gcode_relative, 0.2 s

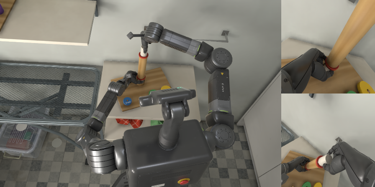R 601 -50 308, -1 0 -100, 100 -6 -1, 16, tips 14 26 124, 16 70 125, 7 45 63, -10 42 57, -22 41 51. L 601 -44 48, 6 -84 -55, -100 -8 0, 16, tips 15 -25 124, 15 -69 126, 7 -45 63, -10 -43 56, -22 -42 51. Base. Camera -281 202 1217, 55 -16 -82, -20 -98 6

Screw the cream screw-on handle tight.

T1 G91 G1 X0.6 Y0.1 Z-0.2 A-0.1 B-0.5 C-22.0 S0.7
T2 G91 G1 X0.2 Y0.3 Z-0.1 A0.0 B0.0 C0.0 S1.3
